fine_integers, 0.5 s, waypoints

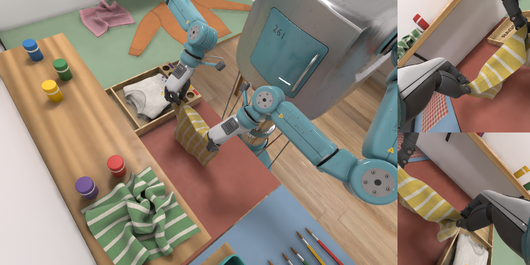R 387 -141 218, -2 5 -100, 100 8 -2, 0, tips 13 36 125, 21 49 125, 3 48 125. L 386 57 218, -2 -5 -100, -99 13 2, 0, tips 14 -40 124, 22 -50 125, 5 -50 124. Base. Camera 701 261 866, -39 -35 -85, -79 61 11
38718,-14056,21768,-21012,-22647,-335,0,1335,3600,12490,2054,4865,12508,263,4796,12487,38605,5747,21759,20390,-23253,351,0,1365,-3971,12409,2164,-5008,12542,486,-4957,12437,0,0,0

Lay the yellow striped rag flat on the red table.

39894,-14033,17279,-20779,-22314,302,0,1882,6706,11127,1903,2964,11594,504,3880,12041,39806,5750,17246,20128,-22956,-333,0,1880,-6809,11078,1884,-3082,11578,530,-4114,12039,-3,-19,0
